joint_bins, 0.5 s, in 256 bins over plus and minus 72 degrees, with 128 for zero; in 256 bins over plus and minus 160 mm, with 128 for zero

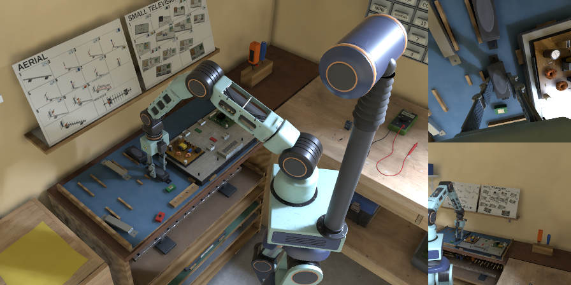R joints 20 58 -7 84 10 38 3, 545 -233 40, 1 0 -100, -56 -83 -1, 39. Torso joints 440. Base. Camera 173 936 1299, 9 -73 -68, -99 -14 1

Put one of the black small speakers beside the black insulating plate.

128 128 128 128 128 128 128 55 128 128 128 128
